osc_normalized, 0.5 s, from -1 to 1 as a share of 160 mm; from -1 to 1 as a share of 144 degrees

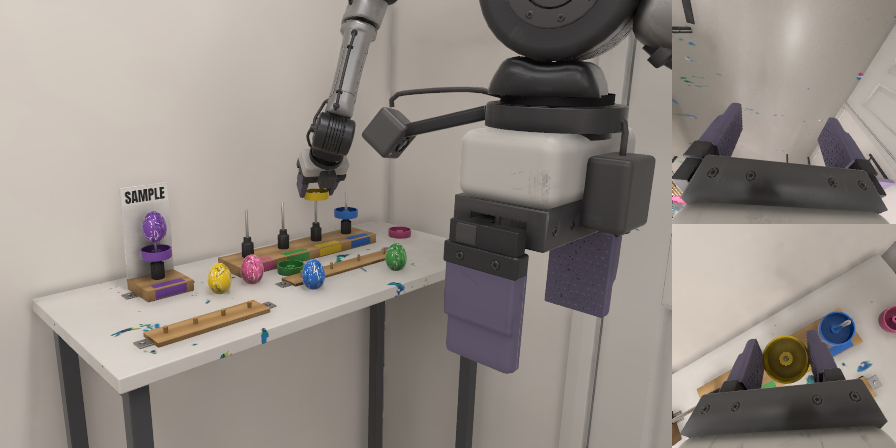R 131 -697 142, -8 -68 -73, -99 11 0, 53. L 422 254 262, 1 0 -100, -96 -29 -1, 94. Base. Camera 665 493 396, -43 -87 -25, -90 44 0

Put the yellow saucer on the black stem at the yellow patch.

[-0.001, -0.005, -0.295, 0.000, 0.000, 0.000, -0.04, 0.000, 0.000, 0.000, 0.000, 0.000, 0.000, -1.00, 0.000, 0.000, 0.000]
